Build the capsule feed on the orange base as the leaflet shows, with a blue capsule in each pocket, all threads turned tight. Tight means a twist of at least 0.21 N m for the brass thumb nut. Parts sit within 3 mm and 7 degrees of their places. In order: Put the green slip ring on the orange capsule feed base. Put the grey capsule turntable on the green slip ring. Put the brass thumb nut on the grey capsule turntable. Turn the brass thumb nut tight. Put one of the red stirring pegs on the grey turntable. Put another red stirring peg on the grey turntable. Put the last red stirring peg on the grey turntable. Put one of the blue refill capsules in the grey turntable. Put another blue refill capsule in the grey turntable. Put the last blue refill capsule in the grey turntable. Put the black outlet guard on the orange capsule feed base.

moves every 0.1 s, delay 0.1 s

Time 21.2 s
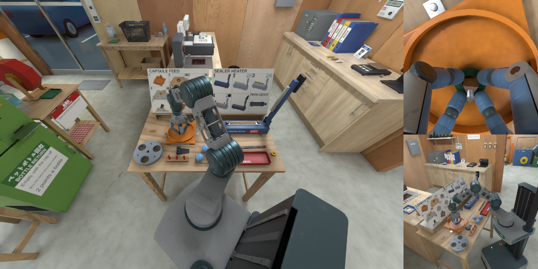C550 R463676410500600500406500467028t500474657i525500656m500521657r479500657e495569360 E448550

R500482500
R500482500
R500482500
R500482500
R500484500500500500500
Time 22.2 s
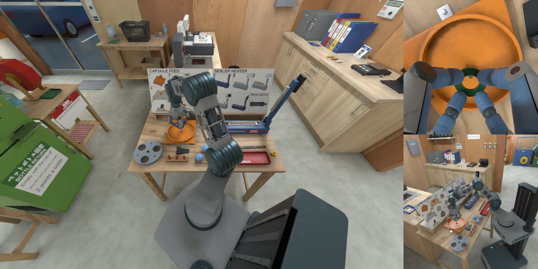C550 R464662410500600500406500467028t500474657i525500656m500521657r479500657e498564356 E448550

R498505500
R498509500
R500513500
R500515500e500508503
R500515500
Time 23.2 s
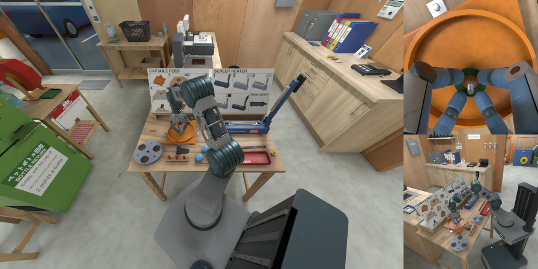C550 R463674410500600500406500467028t500474657i525500656m500521657r479500657e496569359 E448550

R500506500
R500502500
hold
hold
Rt500496502i504500502m500503502r497500502
Rt500474506i528500507m500530507r470500507
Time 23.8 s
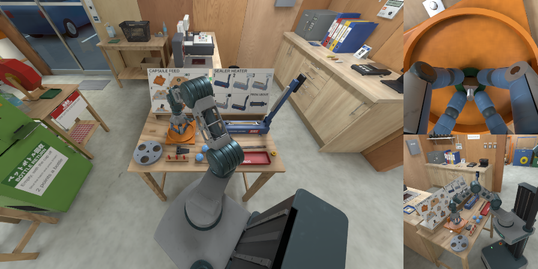C550 R463676410500600500406500467028t500474657i525500656m500521657r479500657e495570360 E448550

Rt500447505i557500505m500556505r442500505
Rt500442498i561500498m500562499r438500499
Rt500459494i544500494m500552492r448500492
Rt500480494m500531492r469500491
Rm500517495r482500494
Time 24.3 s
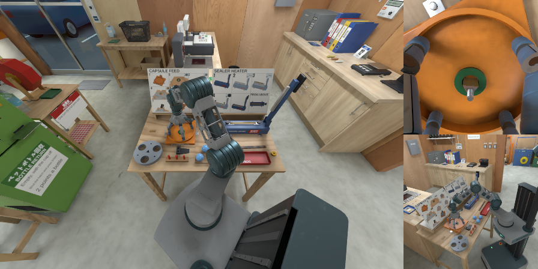C550 R463676410500600500406500467144t500416661i584500661m500579661r421500662e495570360 E448550

Rt500488496i512500496m500520494r480500493
R500493500t500486495i514500495m500523492r477500492
R500481500t500485494i516500493m500525490r474500490
R495467496t500483493i519500493m500528489r472500489
R487459490t500481492i521500491m500530487r471500487
R476470480500501500500t500498499i503500499m500507497r494500497
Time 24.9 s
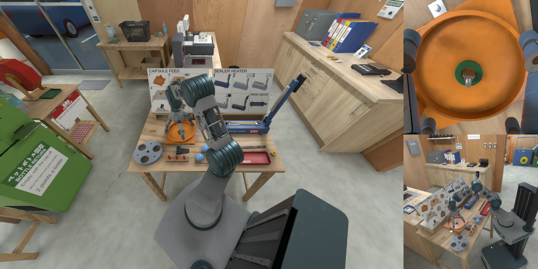C550 R462667409500600500406500467160t500402655i597500656m500599655r399500655e496567358 E448550

R466485471500502500500t500506503i495500502m500493504r508500504
R460496466500502500500i493500503m500489505r512500505
R458501464500502500500t500505502m500491504r509500504
R458504464499503500500e480501489
R459506464e478504491
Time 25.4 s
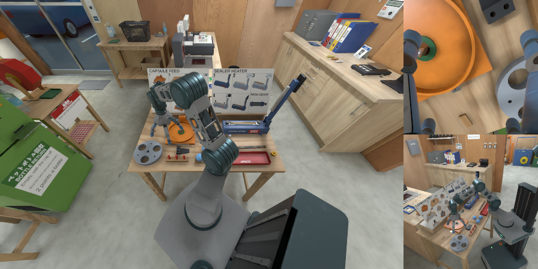C550 R443662393500600501404500471160t500406657i595500657m500595657r405500657e490561349 E448550

R460509465500502500500e476505491
R459511465500502500500
R460512466500502500500
R463515468
R471517475499501501500
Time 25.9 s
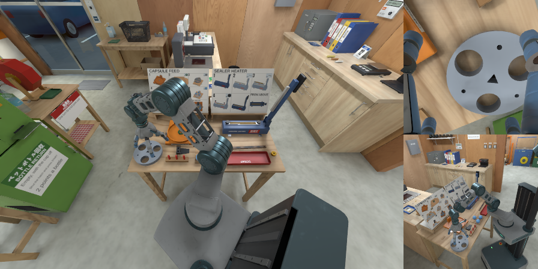C550 R421667374501600501403501475160t500407657i594500657m500594658r406500657e476564345 E448550

R483519485499501501500
R493515494
R498508499
hold
R501500500
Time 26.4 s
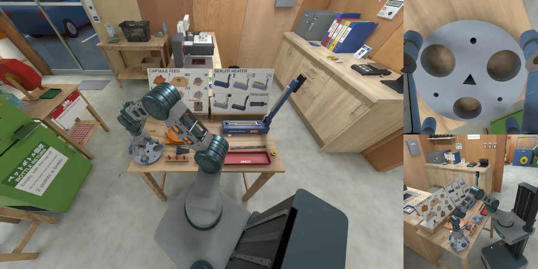C550 R415674369500600500403500476160t500407657i594500657m500594658r406500657e468567344 E448550

hold
Rt500498499i501500499m500502499r499500499
Rt500491496i508500496m500509496r491500496
Rt500481489i518500489m500519489r481500489
Rt500476485i524500485m500524485r476500485
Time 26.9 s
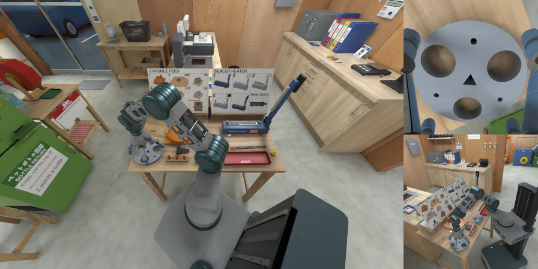C550 R415674369500600500403500476160t500401655i598500655m500598655r402500655e468567344 E448550

Rt500481486i520500486m500520485r480500485
hold
hold
Rm500502498r498500498
Ri501500499
R500501500t500512509i487500509m500487509r512500508
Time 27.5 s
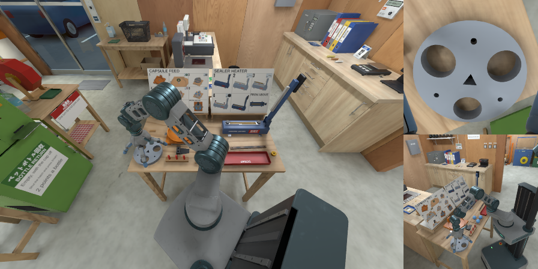C550 R415674369500600500403500476160t500380640i621500640m500620640r381500641e468567344 E448550

R500503501t500504503i493500505m500493505r507500505
R500508501t500504502i496500502m500496502r504500502
R500515500t500506503i498500500m500499500r502500501
R500516500t500502501i498500501m500498501r502500501
R500511500t500504502i495500503m500496502r504500503
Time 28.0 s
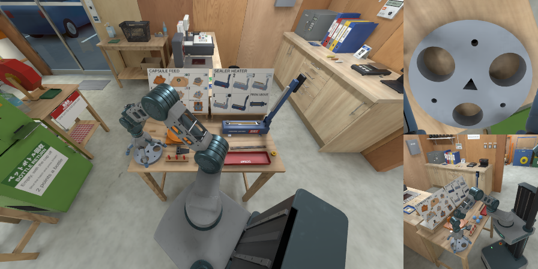C550 R415679369500600500403500476160t500389646i613500645m500613645r388500645e466569345 E448550

R500504500t500503502i495500504m500496503r504500503
Rt500502501i498500501m500497501r502500501
Rt500508504i488500506m500487507r513500506
Rt500499500i499500501m500499501r502500501
Rt500504502i492500504m500493504r508500504
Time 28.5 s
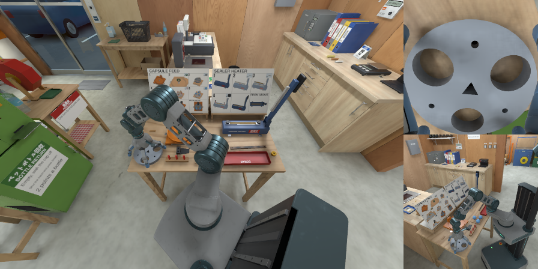C550 R415681369500600500403500476160t500395650i604500650m500604650r396500650e465570345 E448550

Rt500501502i500500501m500500501r499500501
Rt500504503i498500502m500498502r500500501
Rm500499501r500500501
Rt500505503i498500502m500497502r504500502
R500501500t500505503i496500503m500496503r505500503
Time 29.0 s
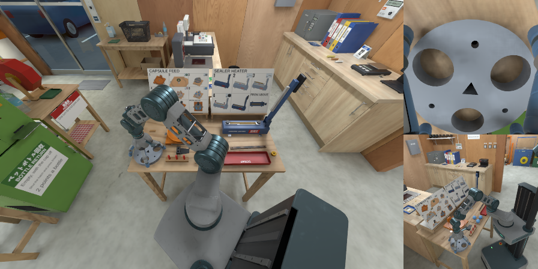C550 R415681369500600500403500476160t500397652i602500652m500603652r397500652e465570345 E448550

Ri496500503
R500500500t500504502i495500503m500496502r503500502
Rt500499500i494500503m500495503r503500502
Ri493500503m500495503r503500503
Rt500501500i498500501m500501500r499500500
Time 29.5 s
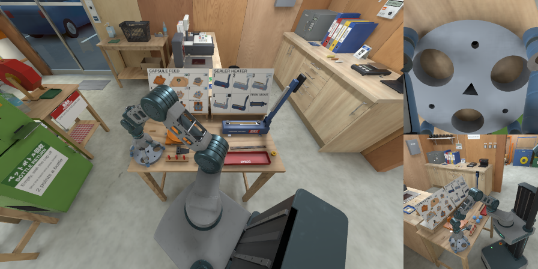C550 R415681369500600500403500476160t500401655i598500655m500597655r402500655e465570345 E448550

R500500500500501500500t500507503i489500504m500492503r509500503
Rt500514505i479500507m500482506r520500506
Rt500517506i471500508m500473507r527500507
Ri471500508
Rm500475507r525500507
hold
R501495501
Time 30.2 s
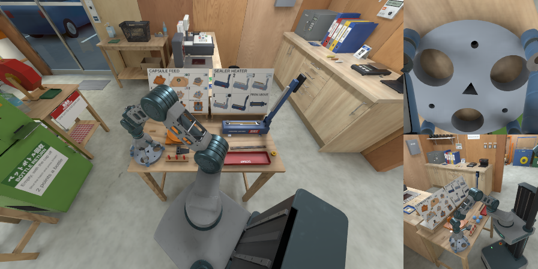C550 R415681369500600500403500476160t500404656i595500656m500595656r404500656e465570345 E448550

R504484503501502500500
R511474510501506500500
R520469517500511500500
R528472524500516500500
R531476527500517500500
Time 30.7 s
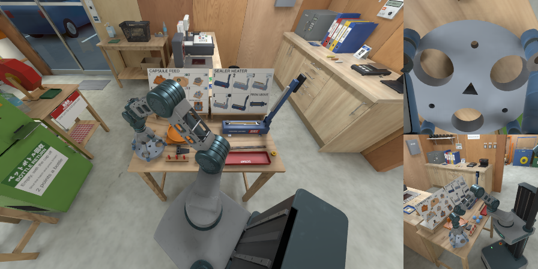C550 R421670374500600500401500488160t500404656i595500656m500595656r404500656e472565345 E448550

R532480527500517500500e527495505
R532483527499518500500
R532486527500518500500
R531488527500517500500
R532490526500517499500
